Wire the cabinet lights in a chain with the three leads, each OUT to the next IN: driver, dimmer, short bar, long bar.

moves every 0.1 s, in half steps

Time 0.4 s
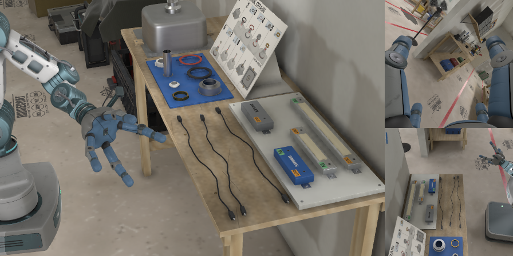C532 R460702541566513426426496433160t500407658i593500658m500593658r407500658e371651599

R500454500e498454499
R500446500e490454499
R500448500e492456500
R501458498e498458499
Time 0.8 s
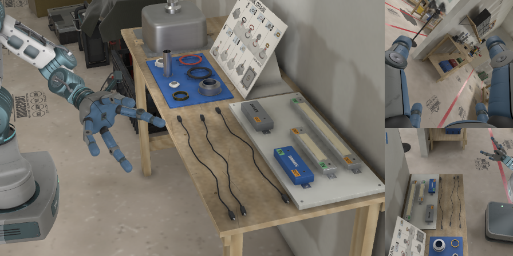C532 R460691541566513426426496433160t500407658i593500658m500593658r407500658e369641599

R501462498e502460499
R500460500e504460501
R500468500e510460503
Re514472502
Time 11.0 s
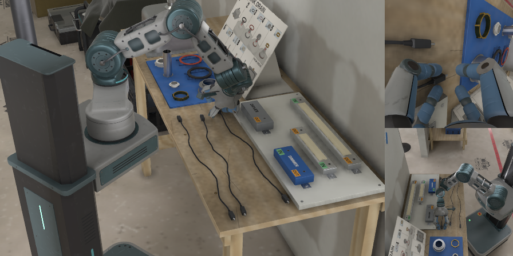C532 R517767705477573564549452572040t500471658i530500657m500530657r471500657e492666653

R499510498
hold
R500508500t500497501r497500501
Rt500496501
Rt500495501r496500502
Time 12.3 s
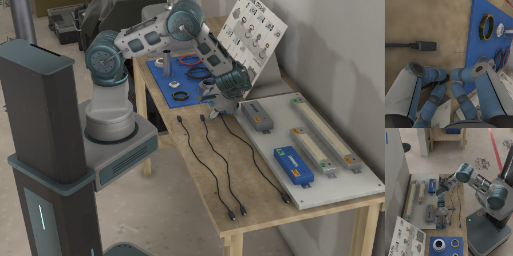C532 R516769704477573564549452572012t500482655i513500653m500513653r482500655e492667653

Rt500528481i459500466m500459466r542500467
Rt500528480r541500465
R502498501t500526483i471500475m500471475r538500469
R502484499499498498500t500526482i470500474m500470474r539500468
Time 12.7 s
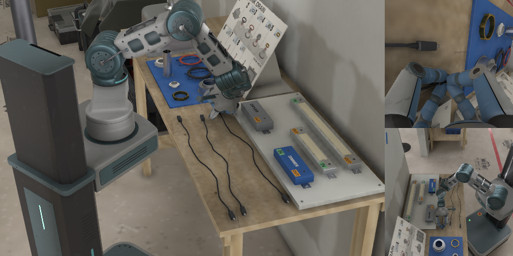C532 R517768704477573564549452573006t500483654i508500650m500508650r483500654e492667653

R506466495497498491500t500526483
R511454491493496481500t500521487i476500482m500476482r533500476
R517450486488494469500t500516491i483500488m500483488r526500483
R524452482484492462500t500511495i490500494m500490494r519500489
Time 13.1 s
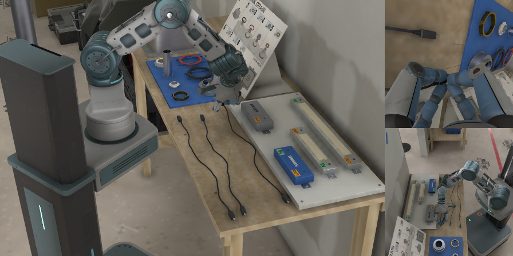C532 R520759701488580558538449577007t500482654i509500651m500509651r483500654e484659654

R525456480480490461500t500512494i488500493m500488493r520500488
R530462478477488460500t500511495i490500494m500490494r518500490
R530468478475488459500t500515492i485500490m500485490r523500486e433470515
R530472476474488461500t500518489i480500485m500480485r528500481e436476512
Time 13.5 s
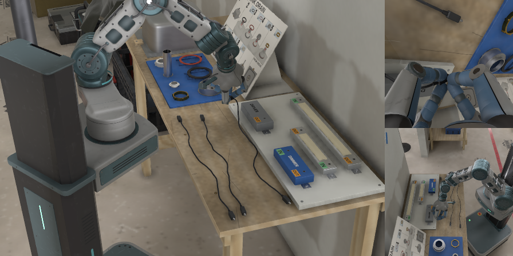C532 R527751696509589544516455588008t500482655i509500651m500509651r483500655e469649657

R530474476474488463500t500521487i476500482m500476482r532500477
R532478476471486464500t500524484i473500477m500473477r536500472
R532482476469486464500t500527482i469500473m500469473r539500467
R532482476467488465500t500528481i468500471m500468471r541500465
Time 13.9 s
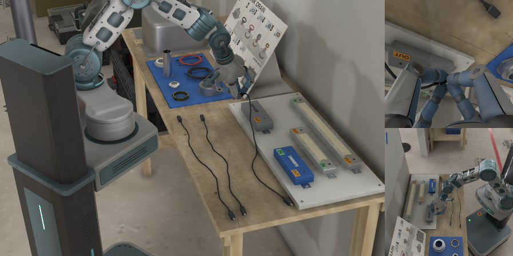C532 R534747690530591527496473596006t500483654i508500650m500508650r483500654e458646660

R532486476466488467500
R532490476466488469500t500527481
R532492476463488470500
R532494478461488471500
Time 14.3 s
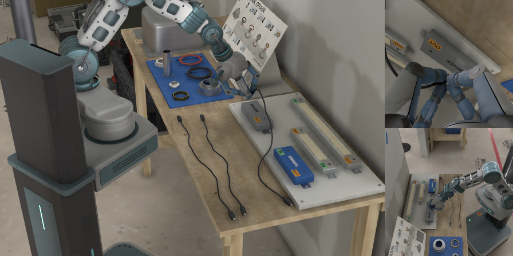C532 R542744684549587508484501599006t500483654i508500650m500508650r484500654e453645664

R531498480460490473500
R529502480459490475500
R529506480459490477500e507532533
R527512481459492477500
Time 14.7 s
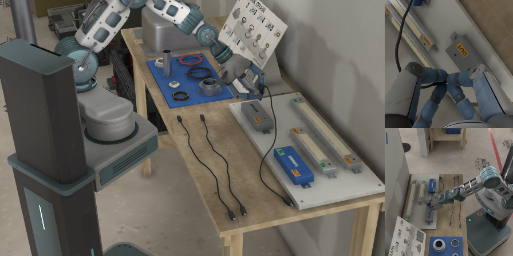C532 R548744679563576488479532592006t500483654i508500650m500508650r484500654e453649670

R524518484462494480500
R517522491471496487500
R511526493481498492500
R505518497491500495500t500525483i471500474m500471474r539499467
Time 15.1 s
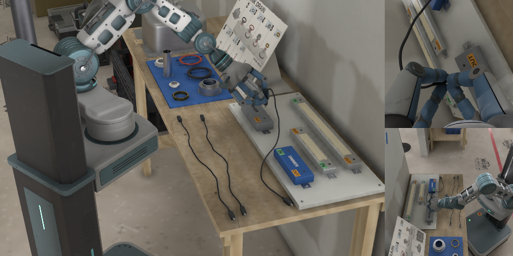C532 R552748676570567476480551584006t500483654i508500650m500508650r484500654e457656676

Rt500521487i476500481m500476481r533499475
Rt500516492i483500488m500483488r526499483
Rt500510495i490500493m500490493r519499488
Rt500510495i491500494m500491494r518499489
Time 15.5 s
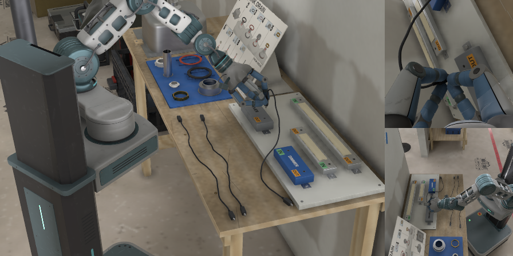C532 R552748676570567476481551584008t500482655i509500651m500509651r483500654e457657677

Rr518499490
R499508496r518499490
R497518491r519499489
R497528491r519499489
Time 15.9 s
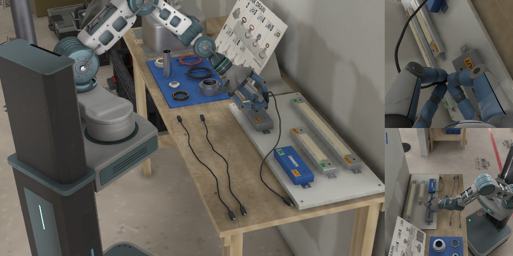C532 R551751675570567475481551584008t500482655i509500651m500509651r483500655e458658677

R498530493502498501500r519499489
R499528496r519499489
R499522498r519499489
R500516500501500502500r519499489
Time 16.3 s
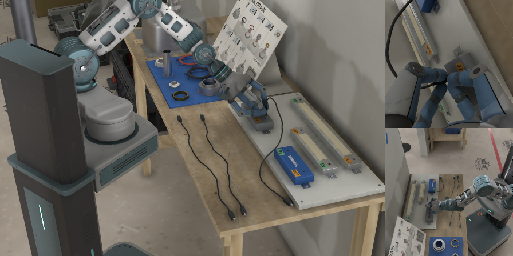C532 R551757675570567477480550584008t500482655i509500651m500509651r483500655e460660677

R500512500503500509500r519499489
R501510498505500518500r519498489
R500508500510500528500t500513494i487500492m500487492r521498487
R500510500512500535500t500516491i483500488m500483488r526498483
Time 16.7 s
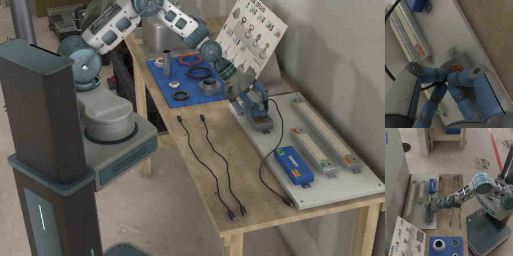C532 R551757674560578480474542587008t500482655i509500651m500509651r483500654e463658675

R500510500513498539500t500519489i478500484m500478484r530499479e530488478
R498508501515498542500t500523486i474500480m500474480r534499474e530496476
R498510501515498542500t500525484i471500476m500471476r538499470e543498482
R500514500511498533500t500528481i468500471m500468471r541499465e538504486
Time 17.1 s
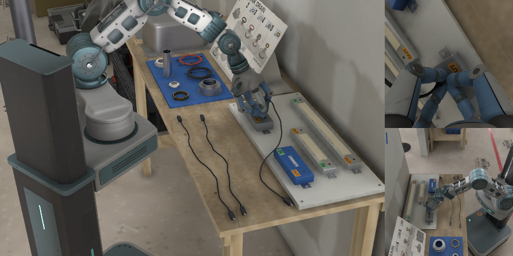C532 R551758674537592488464526590007t500483654i508500650m500508650r484500654e469656671

R500522500r540499465e525510493
R496530501r540499465e516510501
R493536502t500528481r540500466
R497532503
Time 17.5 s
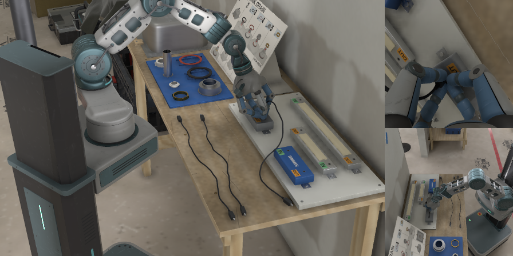C532 R551759674535593490463524590006t500483654i508500650m500508650r484500653e471656671

hold
hold
hold
R495516503
R495506503502498507500
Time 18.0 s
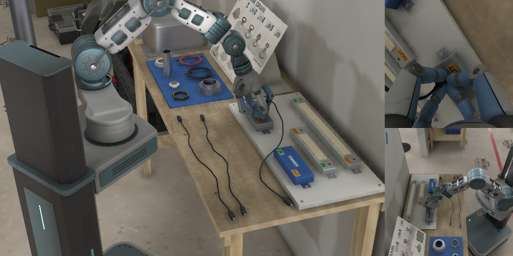C532 R551759674535593490463524590006t500483654i508500650m500508650r484500653e472656671

R496502501506498514500
R498502501508498521500
R498502501507498525500
R498504501508500523500
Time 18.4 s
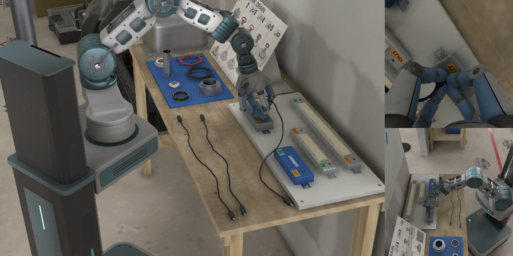C532 R551759674523597494460515590006t500483654i508500650m500508650r484500653e476656669

R498510501506500516500
R498520501
R496528501
R495534503
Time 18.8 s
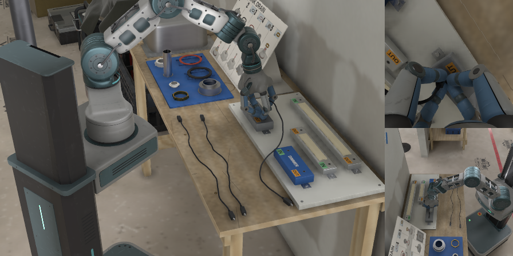C532 R551759674519598496459511591006t500483654i508500650m500508650r484500653e479657669

R495534503
hold
hold
R495524503
R495514503
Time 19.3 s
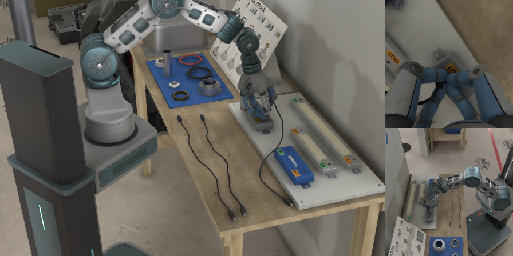C532 R551759674519598496460512591006t500483653i508500650m500508650r484500653e479657669

R495506503
R496500501
R496498501
hold
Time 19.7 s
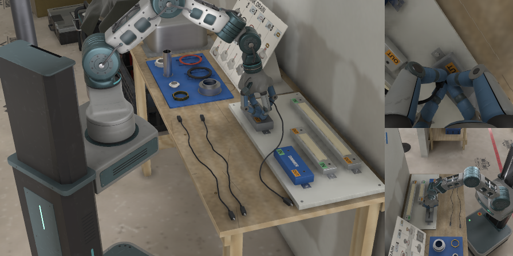C532 R551759674517598496459511591006t500483654i508500650m500508650r484500653e479656668

hold
Rt500515491i482500487m500482487r523500485
R496502501t500501500i499500500m500499500r501500500
R496500501t500498500i502500500m500502500r498500500
R498496501t500500499i500500499m500500499r500500499
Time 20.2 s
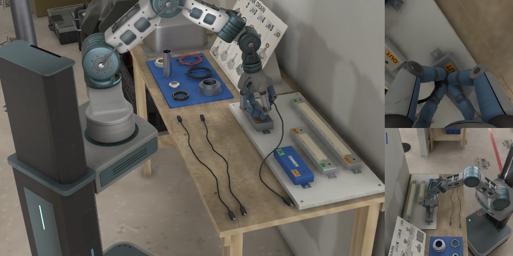C532 R550758675517599496459510591013t500479655i511500652m500511652r481500655e479656668

R498492501t500499499i501500499m500501499r499500499
R496486501t500498499i502500499m500502499r499500499
R489478503t500498500
R480472504r499500499
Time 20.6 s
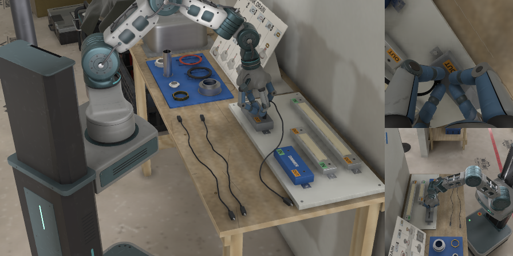C532 R549755675517599496459510591016t500477654i513500651m500513651r479500654e477654668

R470468510t500501500
R466466517t500498502i508500504m500508504r496500502
R466466521t500496502i511500505m500512505r495500503
R471464519500502500500t500495502i512500505m500512505r494500503
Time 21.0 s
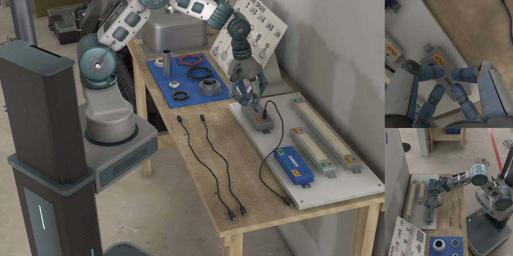C532 R542747679517599496459510591027t500475656i521500654m500521654r475500656e469649669

R482454499501516498500i509500503m500508503
R493444473502534494500t500498501i506500502m500505502r497500501
R500448452503558490500t500498501r498500501e473488486
R502460438503576489500m500502501
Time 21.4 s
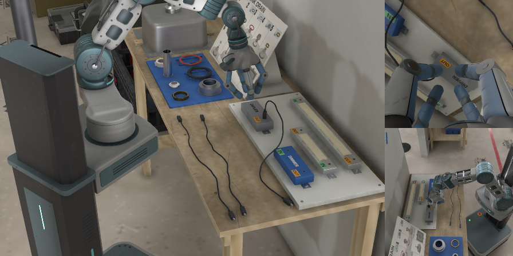C532 R540737672520598492491510599037t500472657i528500657m500527657r472500657e462645667

R502472430505584485500
R506480425506584481500
R505484422508584480500
R503488420509584478500
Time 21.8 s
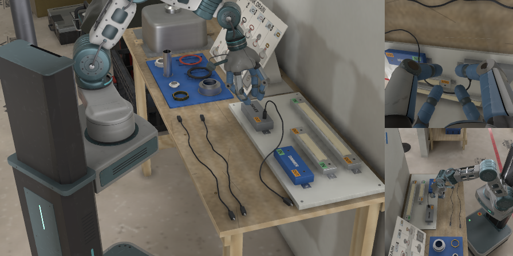C532 R541732655526595483552501586038t500471657i528500657m500528657r471500657e459643663

R506492418510582474500
R505498420512580472500
R504500418512580472500t500506497i491500496m500490496r510500496e493502481
R506502418513580471500t500502500i498500500m500498500r502500500e501508482
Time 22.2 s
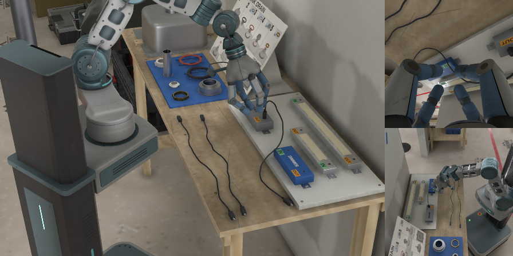C532 R542732637532591474589480541031t500474656i525500655m500524656r476500656e457642659

R506504418514580467500t500508497i487500495m500487495r513500495
R506508416517578465500t500516493i476500488m500476487r524500487
R506512416519576464500t500502500i497500500m500496499r504500499
R506516416518576460500t500492504i512500506m500512506r488500506
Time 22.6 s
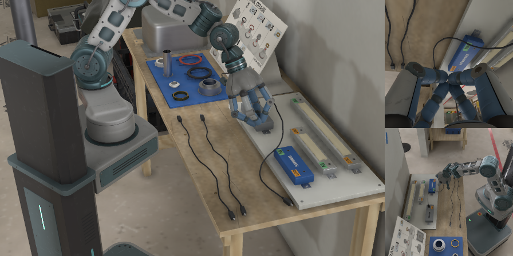C532 R544733619537586465588455483012t500482654i514500652m500513652r487500652e458643655

R506518418519574458500m500515507r485500507
R506520418521572458500
R506526418523570457500e534502479
R506532418524570455500
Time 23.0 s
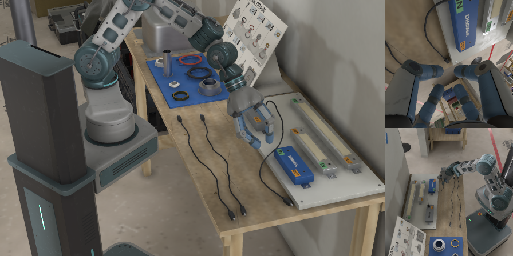C532 R545738601542579456547440436033t500474657i526500658m500526657r474500657e463644651

R509540421525568451500
R507548423525566451500
R507558429522560454500e560524466
R509564442518548460500e569526464
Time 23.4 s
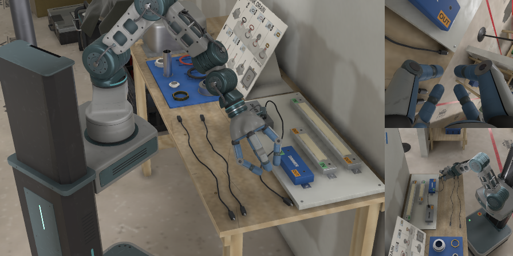C532 R547749585546572449492446416033t500474657i526500658m500526657r474500657e474648644

R509562463512528474500e551528469
R504550480
R500528492
hold
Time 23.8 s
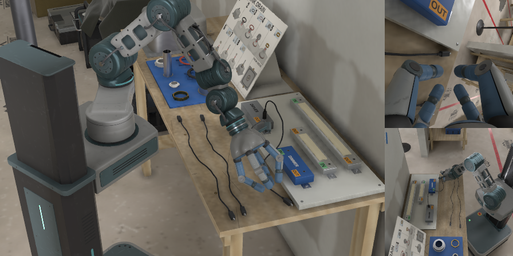C532 R548758581547571447481450416033t500474657i526500658m500526657r474500657e482654638

hold
hold
R518500497498500499500
R535500494497502497500
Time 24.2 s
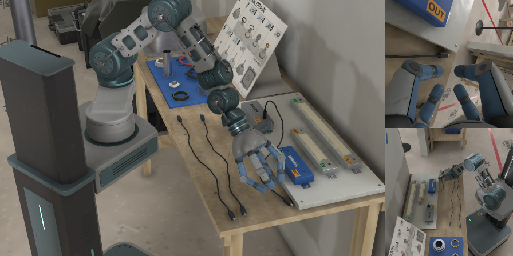C532 R550758580548570447480449416033t500474657i526500658m500526657r474500657e483654638

R545504490492506493500
R547510491488506490500
R540518493488506490500
R529526494490504491500
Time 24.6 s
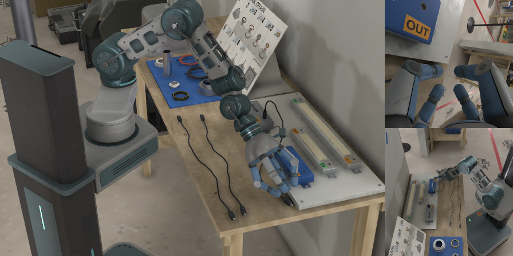C532 R559760578549563440473445421033t500474657i526500658m500526657r474500657e491661640

R514526494493502494500
R500524492
R495516494
R497512497
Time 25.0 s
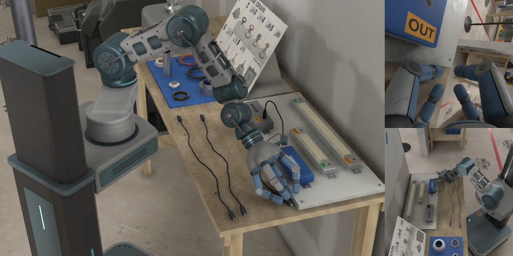C532 R560765577550561438472444422033t500474657i526500658m500526657r474500657e494666639

R498508499
R496508499
R496508499
R495512496t500498501
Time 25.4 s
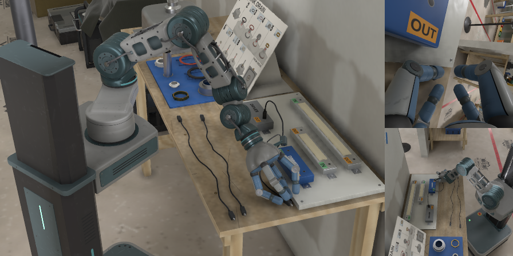C532 R560765577551560438472444422031t500476656i526500658m500526657r474500657e495667638

R495514496
R493514496t500496502
R492516493t500495502
R492518493t500494503
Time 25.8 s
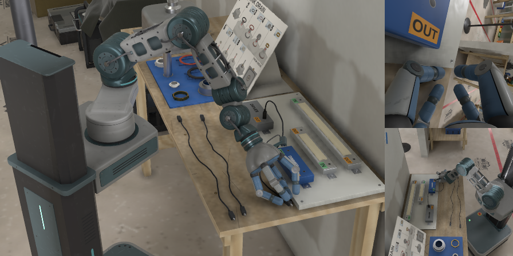C532 R560766577552560439472444422029t500478656i526500658m500526657r474500657e495667638

R492518493499502504500t500493503
Rt500491504
Rt500490504
Rt500489504
R492516493t500489504
